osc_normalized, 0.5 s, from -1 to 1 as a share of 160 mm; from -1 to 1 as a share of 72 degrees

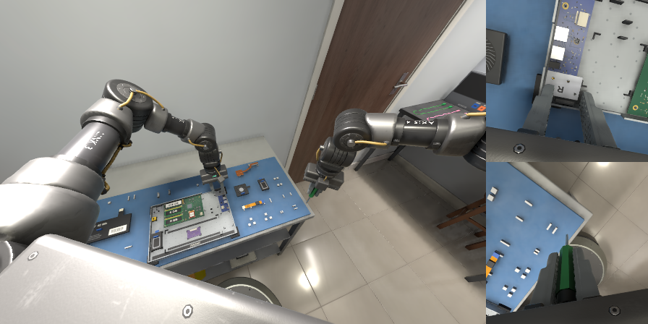R 506 -159 167, 0 0 -100, -15 -99 0, 16. L 500 234 44, -15 -10 -98, -53 85 -1, 32. Base. Head 14 48. Camera 127 19 693, 65 16 -74, 24 -97 0

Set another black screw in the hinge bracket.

[0.000, 0.000, 0.000, 0.000, 0.000, 0.000, 1.00, 0.092, 0.078, 0.090, 0.065, 0.000, 0.391, 0.83, 0.000, 0.000, 0.000, 0.000, 0.000]
